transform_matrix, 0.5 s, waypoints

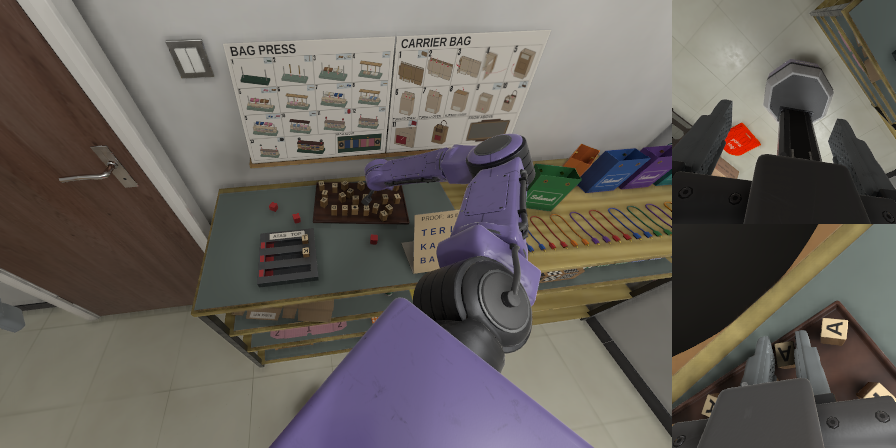R 474 -697 48, 29 -65 -70, -94 -32 -9, 22. L 427 176 406, 0 0 -100, 0 -100 0, 94. Head -46 51. Camera 103 -55 686, 44 -45 -78, -72 -69 0
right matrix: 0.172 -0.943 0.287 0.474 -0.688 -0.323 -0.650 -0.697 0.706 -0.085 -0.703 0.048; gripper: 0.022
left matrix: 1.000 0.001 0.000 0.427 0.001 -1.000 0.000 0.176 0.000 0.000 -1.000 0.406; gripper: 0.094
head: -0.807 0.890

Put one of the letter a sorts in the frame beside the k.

right matrix: 0.180 -0.942 0.284 0.461 -0.687 -0.327 -0.649 -0.686 0.704 -0.079 -0.706 0.069; gripper: 0.000
left matrix: 1.000 0.002 0.000 0.427 0.002 -1.000 0.000 0.176 0.000 0.000 -1.000 0.406
